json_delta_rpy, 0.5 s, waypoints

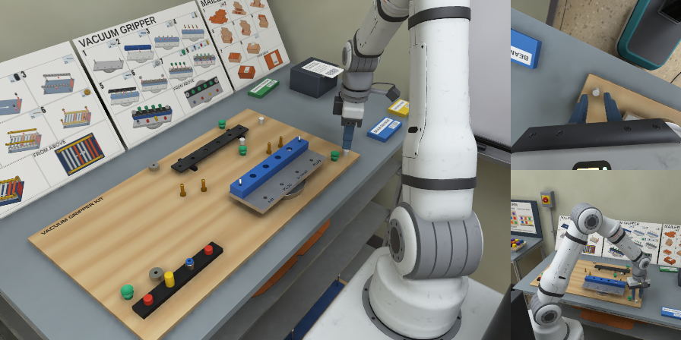R 385 -339 57, 1 1 -100, -48 88 0, 28. Base. Camera -35 549 680, 50 -62 -60, -78 -63 1

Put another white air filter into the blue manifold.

{"arm": {"position": {"x": -2.1, "y": -0.3, "z": -21.8}, "rotation": {"roll": -0.2, "pitch": 0.4, "yaw": 2.6}}, "base": {"forward": 0.1, "left": 0.0, "turn_left": 0.0}}
